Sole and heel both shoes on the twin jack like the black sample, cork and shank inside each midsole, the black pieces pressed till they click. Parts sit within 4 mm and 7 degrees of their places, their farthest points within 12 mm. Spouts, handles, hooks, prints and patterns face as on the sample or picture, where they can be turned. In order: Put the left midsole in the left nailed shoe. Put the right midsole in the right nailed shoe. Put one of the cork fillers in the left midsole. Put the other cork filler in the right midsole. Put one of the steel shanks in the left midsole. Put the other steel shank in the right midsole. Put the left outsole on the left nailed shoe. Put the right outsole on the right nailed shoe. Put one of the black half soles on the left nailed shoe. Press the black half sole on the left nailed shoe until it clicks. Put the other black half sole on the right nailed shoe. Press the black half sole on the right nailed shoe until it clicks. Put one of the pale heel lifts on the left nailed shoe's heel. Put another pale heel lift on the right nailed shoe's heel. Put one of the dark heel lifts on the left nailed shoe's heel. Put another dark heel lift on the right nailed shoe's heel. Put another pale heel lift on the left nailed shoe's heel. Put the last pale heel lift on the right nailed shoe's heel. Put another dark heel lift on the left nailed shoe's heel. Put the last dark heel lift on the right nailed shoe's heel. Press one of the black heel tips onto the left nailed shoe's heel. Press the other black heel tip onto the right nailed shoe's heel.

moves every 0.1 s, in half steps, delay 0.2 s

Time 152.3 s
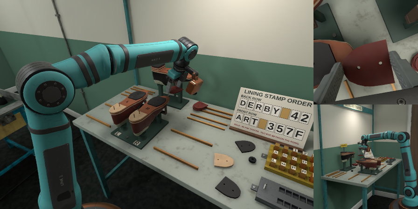C532 R509607458476594525572499569071

R358476448500490500500
R360478448500490500500
R358480448500490500500
R360482448500490500500
R358482450500490500500
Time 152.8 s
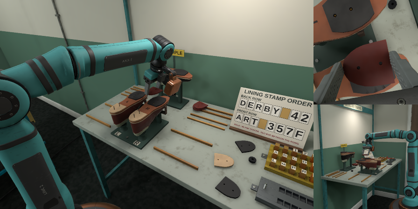C532 R482602447475594524567499574071

R360484450500490502500
R360490452500488502500
R365498453500488502500
R382512458
R403526467500492500500
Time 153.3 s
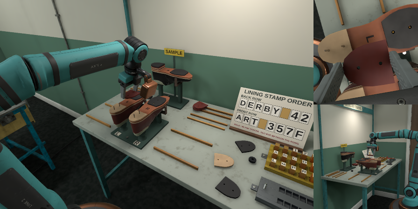C532 R455600437473594522562499579071

R436536478
R464536488
R483526493
hold
R497504496
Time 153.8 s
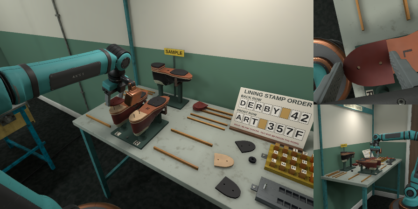C532 R442606433472594521559499581071

hold
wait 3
R500500498
R500504498
R500508498
R500510498
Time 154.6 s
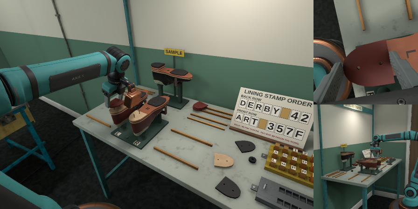C532 R442607432472594521559499581071

R498512498
R498514498
R498514498
R500516498
R500522498
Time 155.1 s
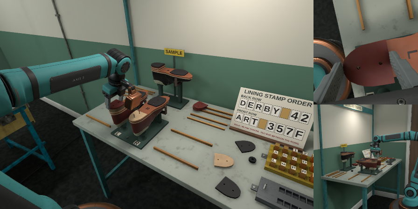C532 R442609433472594521559499581071

R498524498
R498524498
R498522498
R498522498
R498518498
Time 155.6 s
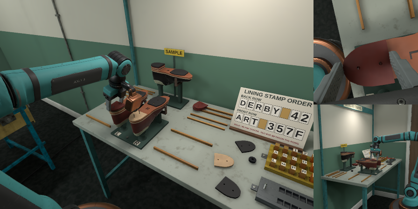C532 R442612433472594521559499581071

hold
hold
hold
hold
R497504496500500500511
R497496496
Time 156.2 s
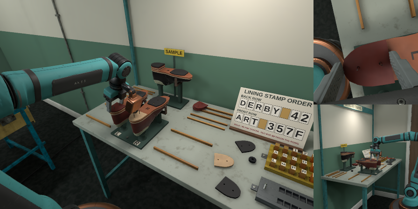C532 R442613433472594521559499581071

R498474498
R502450498
R517436503500502500500
R538434510500504500504
R572446521500506500500
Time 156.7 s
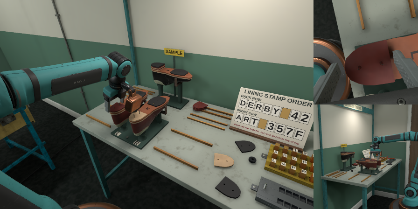C532 R442610432472594521559499581082

R604462532500508500500
R628480538500510500500
R639492542500510500500
R643500542500510500500
R645504543500510500500
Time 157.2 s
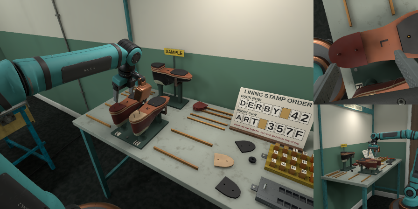C532 R459601438473594522563500578086

R645508543500510500500
R643510544500510498500
R643510544500510498500
R643512546500510498500
R643516546500510498500
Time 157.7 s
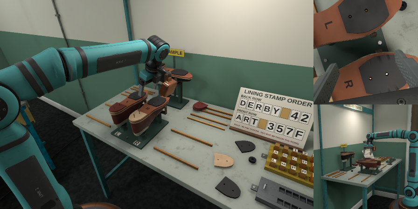C532 R487603448474594523568500574086

R641520546500510500500
R639528546500510500500
R635536547500510500500
R633546545500510498500
R631554546502510498500
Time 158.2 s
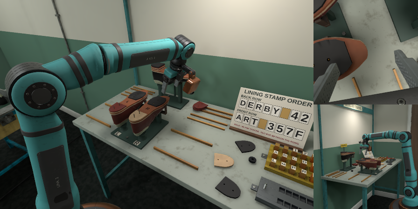C532 R515607457476594525572501569086

R629560546502510498500
R625564547502510498500
R619570548500510498500
R611574545500510500500
R588578542
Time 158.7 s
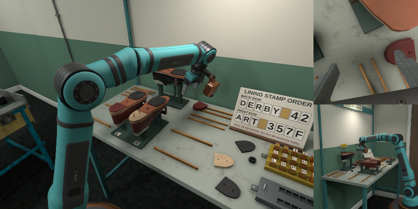C532 R541618467478594526577500564086

R563576536500506500500
R533564529
R511550520
R500530510
hold
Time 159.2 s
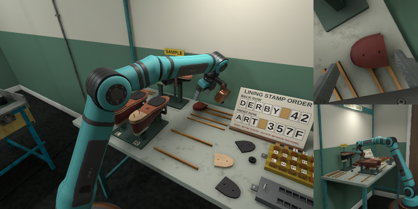C532 R555633475479594527579501561086

hold
hold
hold
hold
R496512499
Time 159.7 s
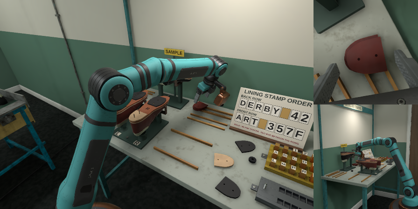C532 R555636476479594527580500561086

R492526499
R490540502
R489546506
R489542506
R491532506
R492516503
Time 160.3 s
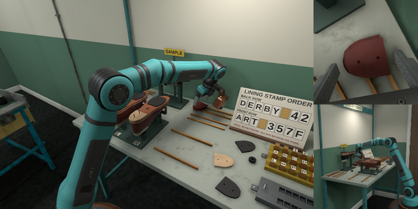C532 R554643477479594527579500561086

R494506501
hold
hold
R498498500500500500474
hold
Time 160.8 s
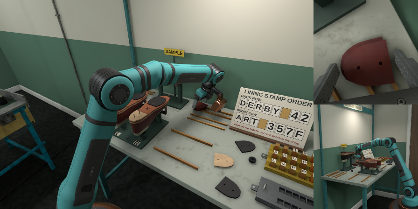C532 R553646477479594527580500561086

hold
hold
R498496498
hold
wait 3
R501478492
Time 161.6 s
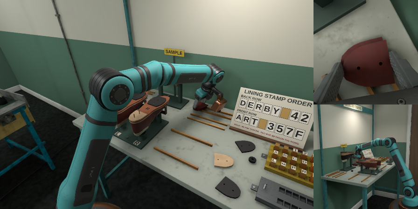C532 R553646477479594527580501561071

R501456484
R493430467500498498500
R476412453
R452404439500494500500
R430402430500494500500
R415410427500492500500
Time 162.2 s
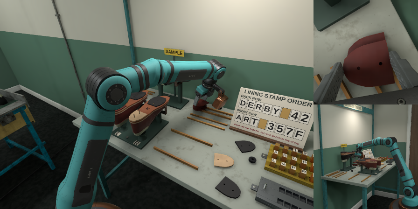C532 R552636472479594527579500561071

R405416424500490500500
R398422423500488500500
R396426424500488502500
R394430422500488502500
R392434422500488502500
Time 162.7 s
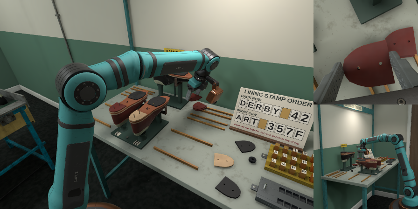C532 R536620458478594526575500566071

R388438423500488500500
R384442424500488500500
R382450424500490500500
R379458426500490500500
R375466427498490500500
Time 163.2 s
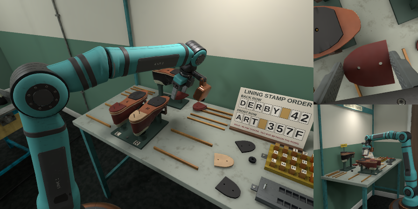C532 R515608442475594525570500571071

R373470427498488500500
R373474427498488500500
R373476427500488502500
R375484427500490502500
R379492430500490502500
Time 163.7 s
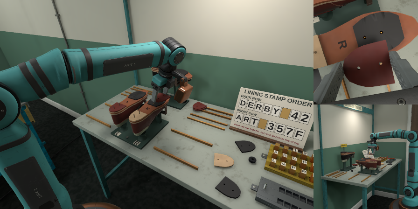C532 R491602428474594522565500576071

R395508438500490500500
R415522449500492500500
R444532467
R469534481
R484524490
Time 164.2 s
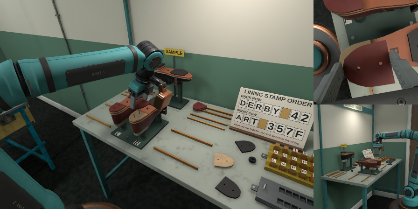C532 R470603415472594521560500580071

R493512495
hold
hold
hold
R500500498
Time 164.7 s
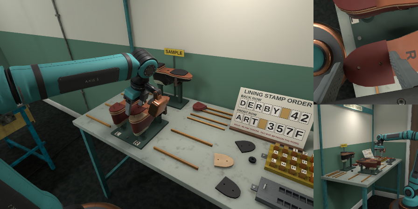C532 R467607414472594521559500581071

hold
R500504498
R500508498
R500512498
R498514498
R498514498
R498514498
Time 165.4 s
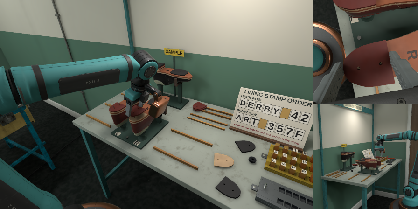C532 R468609414472594521559500581071

R498516498
R498520498
R500498498
hold
hold
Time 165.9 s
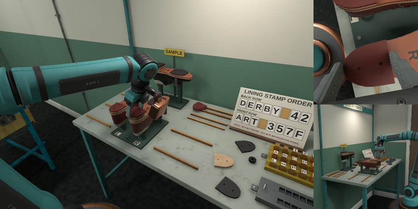C532 R468609414471594521559500580071

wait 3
R498502498
R498510498
R498518498
R498526498
R498532500
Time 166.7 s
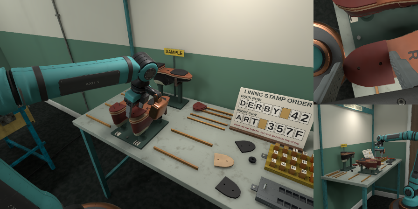C532 R468609413472594521559500581071

R498534500
R498532500
R498530498
R498530498
R498530498
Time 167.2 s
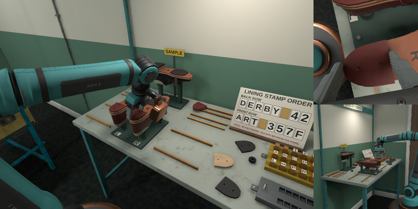C532 R468613414471594520559501581071

R498530498
R498532500
R498534500500500500500
R498538500
hold
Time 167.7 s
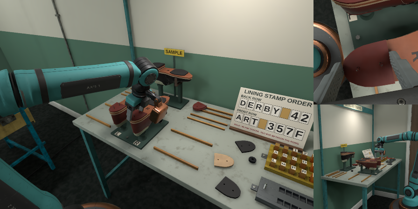C532 R468614413472593521559499581072

hold
R498532500
R498524500
R498518500
R498512500
R498510498
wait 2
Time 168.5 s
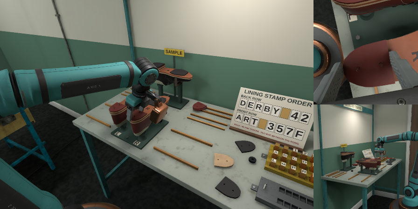C532 R468614414471593521559500581071

hold
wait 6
R498504498500500500511
R498494500
R498472500
R500448498500498498500
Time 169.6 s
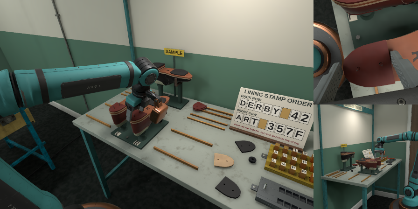C532 R468615414471593521559500581082

R509436492500494498500
R524436486497484496504
R553456475497468494500
R581480463495450493500
R608508452494434489500
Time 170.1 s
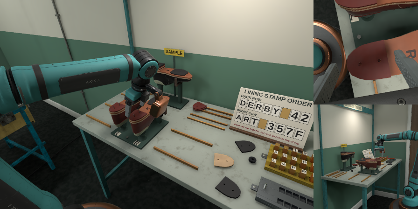C532 R470605413472594519555500583086

R623526444494424487500
R630538438495418485500
R634544438497416484500
R634548438499414484500
R636548437501414484500
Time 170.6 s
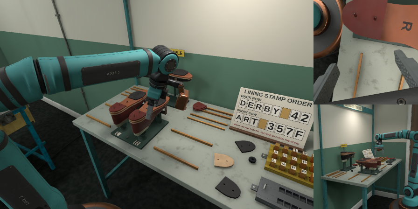C532 R491608404474596504512500599086

R635548435503414483500
R635548435503414483500
R633548436505416483500
R634546438508416485500
R632546440510416486500
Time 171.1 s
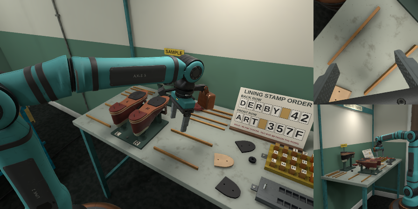C532 R518617392485599494456499590086

R632548440510416486500
R628554441512418488500
R621558444513424490500
R598564454511438492500
R573568464507454493500
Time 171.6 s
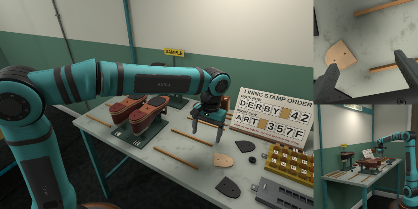C532 R545627381496600496414499552086

R543562479505472495500
R520550489
R507532495502494498500
hold
hold
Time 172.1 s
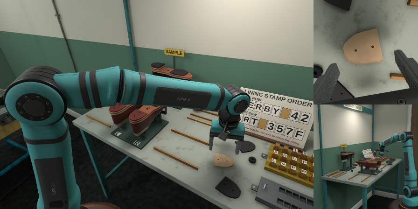C532 R557640376500600500404500528086

hold
hold
R499512496
R501526494
R501540492498502500500
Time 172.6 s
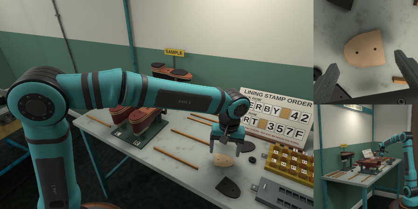C532 R557641376500600500404500527086

R501546492
R499540494
R497532496
R498518498
hold
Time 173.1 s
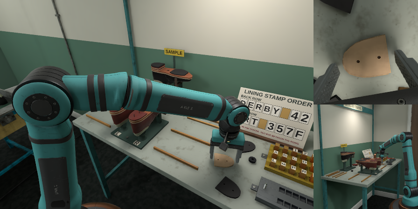C532 R558650375500600499404500528086

hold
hold
R498498498502500500474
hold
hold
R498498500500500500500
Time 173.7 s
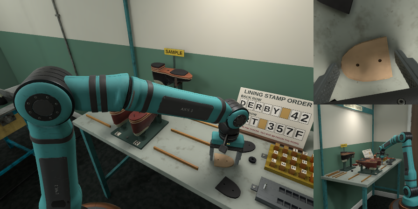C532 R558651375500600500404500528074

hold
hold
hold
R494476501500502500500
R488454504500506500500
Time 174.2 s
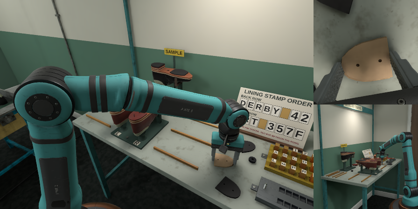C532 R558651375500600500404500528071

R466428516500516500500
R442414528500526500500
R420412541500538500500
R406418548500544500500
R399428551500550500500
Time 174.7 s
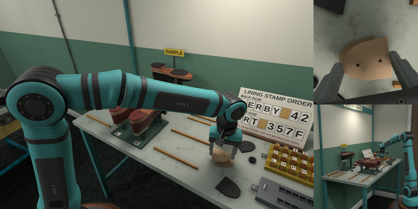C532 R552641378500600500407500537071

R395434553500550500500
R395436553500552500500
R395438553500552500500
R395440553502552500500
R393440554502550500500
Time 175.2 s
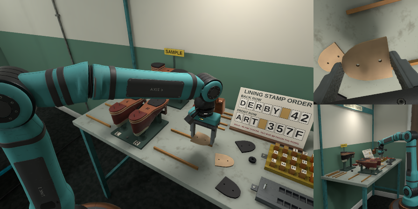C532 R533627388500600499425501566071

R395440553502550500500
R395440553500552502500
R395442553500552502500
R395444553500552502500
R393444554500550500500
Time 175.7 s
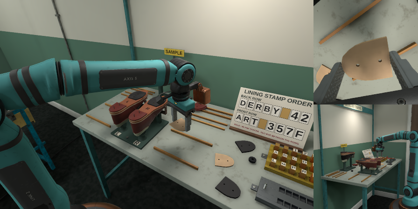C532 R513616398500600499452501588071

R393446554500550500500
R391450554500552500500
R391454554502552502500
R391460554502552502500
R389466554502552502500
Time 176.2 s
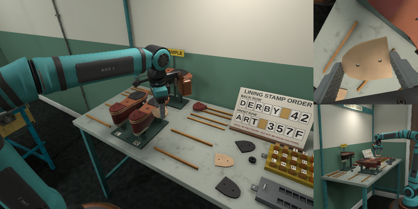C532 R492606408500600499485501599071

R387474555500552502500
R385480555500550502500
R385486555500550500500
R385492555500550500500
R387498555500550502500
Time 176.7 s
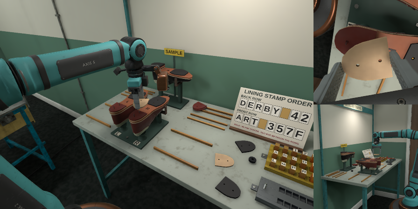C532 R470600419500600500520500598071

R389504552502550502500
R400516547502544502500
R415528540500538502500
R442536528500526502500
R466538518
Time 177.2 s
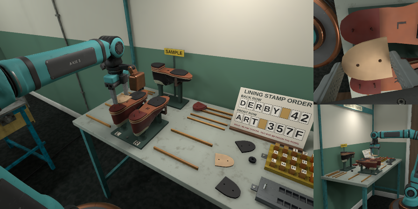C532 R449601429500600500551500586071

R485528507
hold
R498506498500502500500
hold
hold
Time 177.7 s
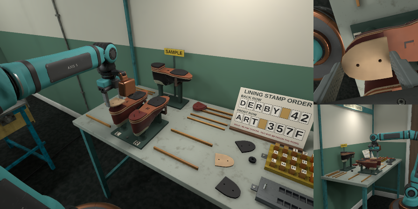C532 R443607432500600500558500581071

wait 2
R500500500
R500502500
R500506500
R498510498
R498512498
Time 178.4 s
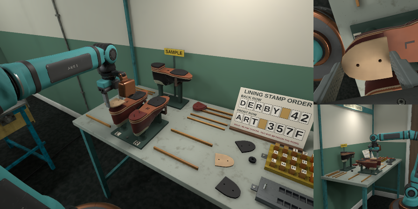C532 R443608432500600500559501581071

R500512498
R500512498
R500514498
R500518498
R500522498
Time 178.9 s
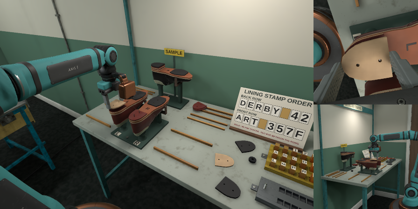C532 R443609432500600500559500581071

R500522498
R500520498
R498516498502500500500
hold
hold
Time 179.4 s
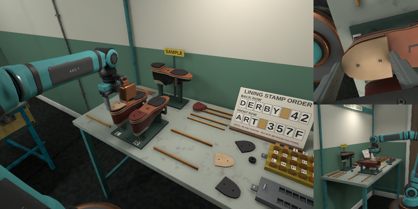C532 R443612432499600499559501581071

hold
hold
R500502498500500500511
R500494498
R500472498
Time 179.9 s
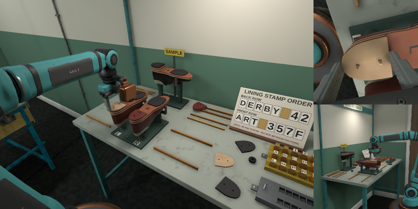C532 R443613432499600500559500581082

R503450493502498500500
R520440485502490500500
R541440475500480500504
R567452461500466500500
R587468449500458500500
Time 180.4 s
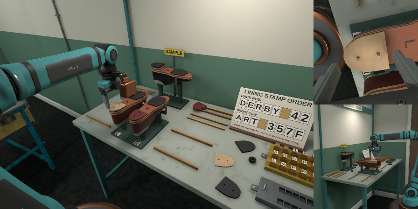C532 R445605430499600500555500583086

R602484441500450500500
R607496438500448498500
R609506438500446498500
R611512437500448498500
R611520437500448498500
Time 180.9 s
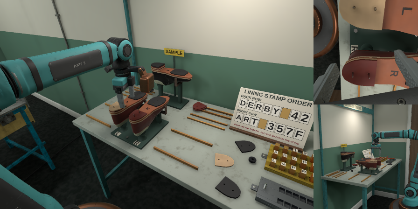C532 R464602421499600500526500596086

R612524439500448498500
R612530441500446498500
R612532441500446498500
R612534441500446498500
R612536441500446498500
